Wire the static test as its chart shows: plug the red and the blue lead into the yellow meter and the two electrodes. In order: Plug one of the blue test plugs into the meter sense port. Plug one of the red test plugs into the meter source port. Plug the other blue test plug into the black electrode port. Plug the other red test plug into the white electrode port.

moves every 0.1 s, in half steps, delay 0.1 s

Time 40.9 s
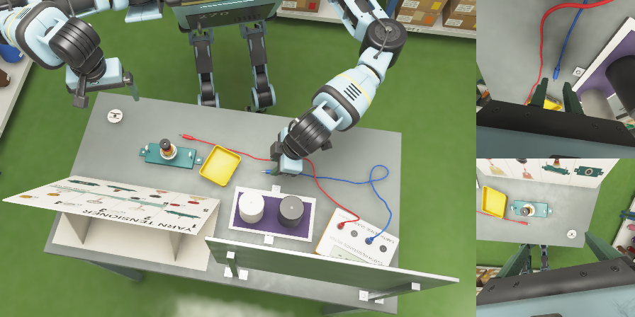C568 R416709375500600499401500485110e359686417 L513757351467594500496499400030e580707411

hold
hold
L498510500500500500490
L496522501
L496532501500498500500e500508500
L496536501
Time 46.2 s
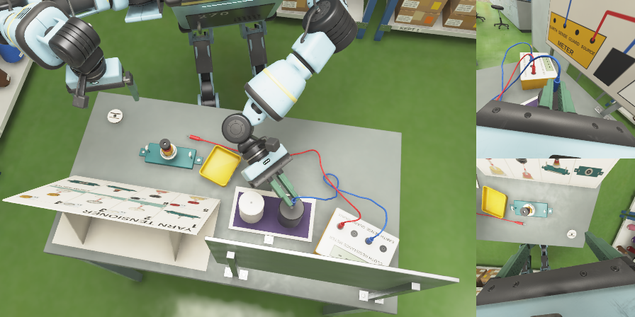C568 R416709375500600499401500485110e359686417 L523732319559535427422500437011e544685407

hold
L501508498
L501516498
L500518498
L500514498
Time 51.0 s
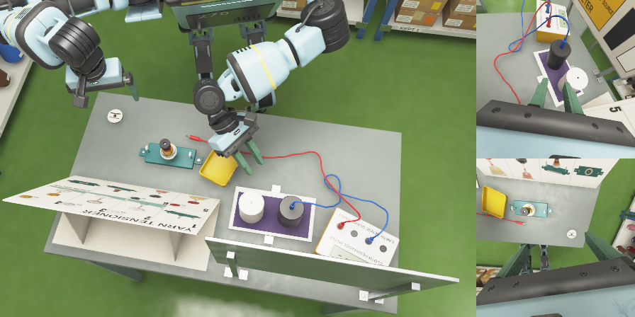C568 R416709375500600499401500485110e359686417 L500735343547572448433491426030e541685408

L454516539521488532500
L452516539522488529500
L451518542522490529500
L450518540520490530500
L452516539520490530500
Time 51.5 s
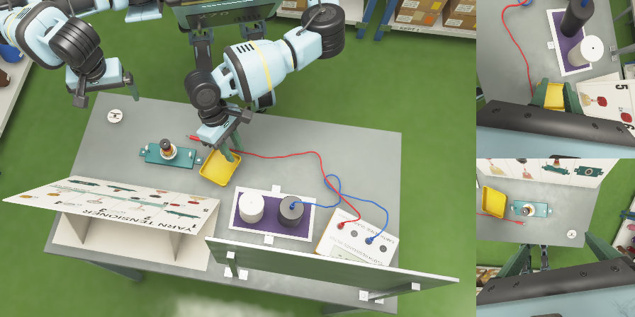C568 R416709375500600499401500485110e359686417 L487739354528591468444488418030e541689406

L452516539521490532500
L452516539521490532500
L452518539520490530500
L452524539522488529500
L452532539523488531500
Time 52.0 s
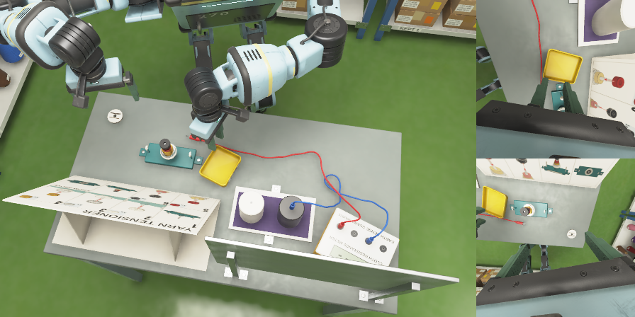C568 R416709375500600499401500485110e359686417 L474743364503599488455490411030e542696405

L454540539520490530500
L456544538520490530500
L459540533520492528500
L466534527516492523500
L476524521510494516500
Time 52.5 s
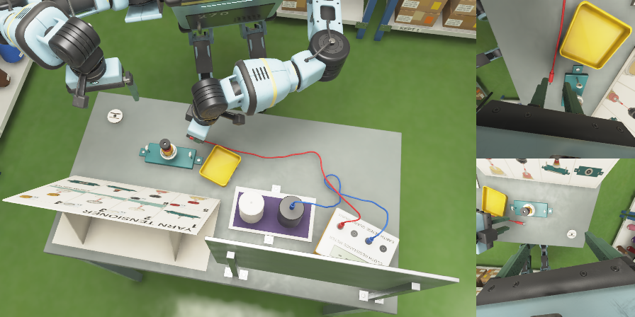C568 R416709375500600499401500485110e359686417 L463752374478597505465497406030e545709404

L487516514507496511500
L493508506
L498502500
hold
hold
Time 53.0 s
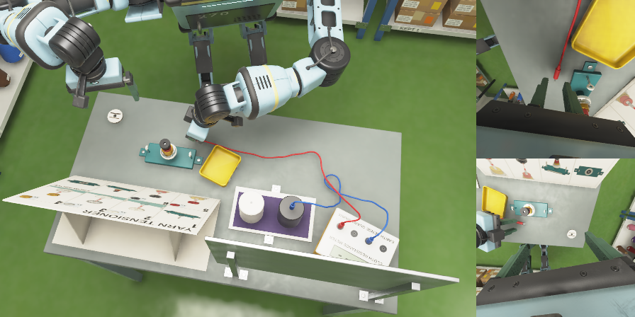C568 R416709375500600499401500485110e359686417 L459757377467594511469500405030e546714404

L500508500500500500490
L498520500
L496532501
L496538501500498500500
L499534502
L500526502
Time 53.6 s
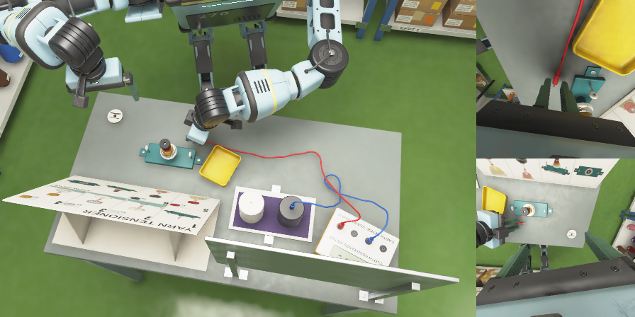C568 R416709375500600499401500485110e359686417 L458763377467594511469500405020e546717404

L500518500
L500512500
L500506500
hold
L500506500500500500480
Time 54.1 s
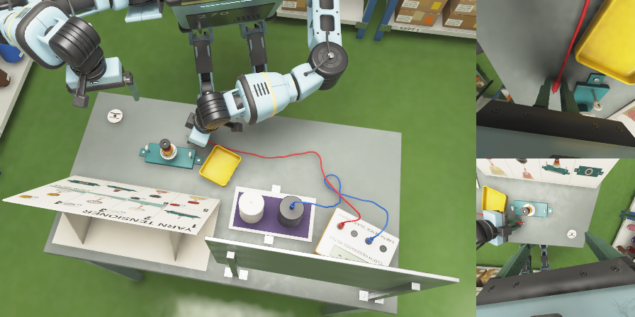C568 R416709375500600499401500485110e359686417 L458767378467594510470500405020e546719404

hold
hold
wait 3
L500498498
L500488498
L503468495497502497500
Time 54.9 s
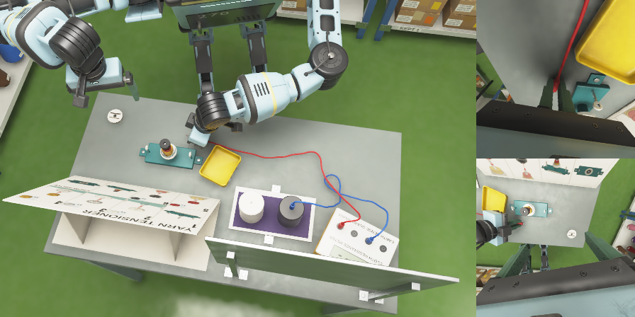C568 R416709375500600499401500485110e359686417 L458767378467594510470500405011e546719404

L508450492494506493500
L513436484489510488500
L519428477483512484500
L524424471478514479500
L525424469476516477500
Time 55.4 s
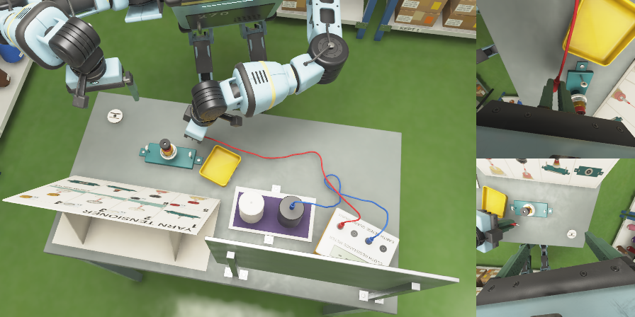C568 R416709375500600499401500485110e359686417 L461753374475597504464495407011e544709404

L527426468476516477500
L526430466476516477500
L528442464475516475500
L530456463475516475500
L531472461476516477500
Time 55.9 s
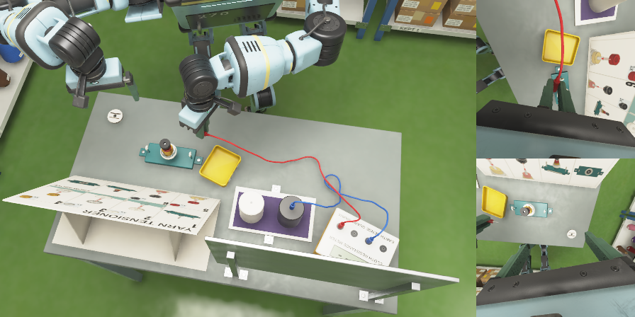C568 R416709375500600499401500485110e359686417 L468734366495599484448484416011e540692406

L531482459476516477500
L533488459476516477500
L531490459476518477500
L531490459476518477500
L531488459475516475500
